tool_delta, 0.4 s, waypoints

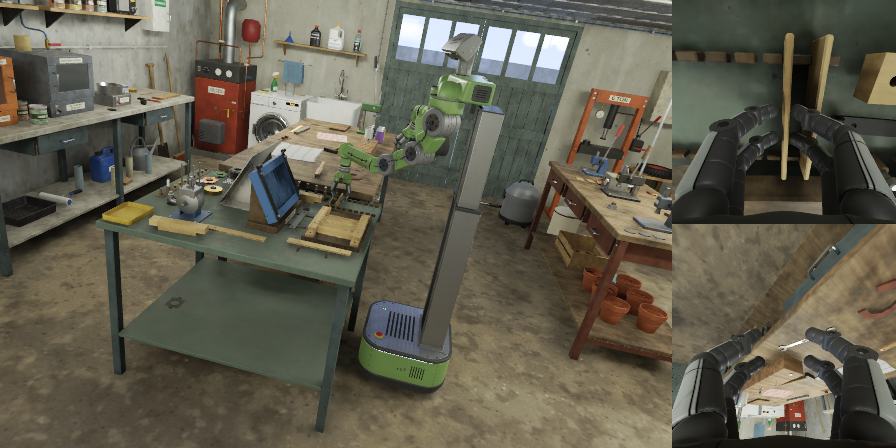R 480 579 2634, -20 91 38, -89 0 -47, 48, tips 18 -32 147, 18 32 146, -18 32 146, -18 -32 146. L 133 799 2219, 0 100 0, -98 0 21, 13, tips 18 14 147, 18 -14 146, -18 -14 147, -18 13 146. Base. Camera 833, 6 39 92, 99 -14 0

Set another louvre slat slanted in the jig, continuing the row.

R500500500500500500501t500500501i500500500m500500500r500500500 L500500501500500500494t500496500i500504500m500504500r500498501 B500500500
